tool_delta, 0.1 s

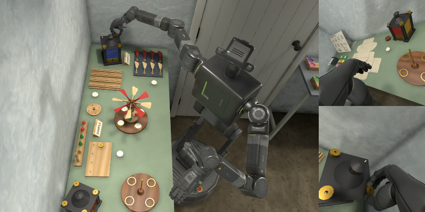R -159 1343 1533, 0 100 0, -96 0 27, 16, tips 15 31 124, 24 61 125, 6 63 125, -10 40 64, -21 39 57. L 222 1234 433, 0 100 0, 74 0 67, 96, tips 15 12 123, 21 -106 124, 4 -106 125, -13 -107 122, -28 -104 102. Base. Camera 1521, 8 81 57, 99 -10 0

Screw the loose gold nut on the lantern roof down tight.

R500500499500500540485t502521493i498489496m500491496r500500497l501501498 L500500500 B500500500
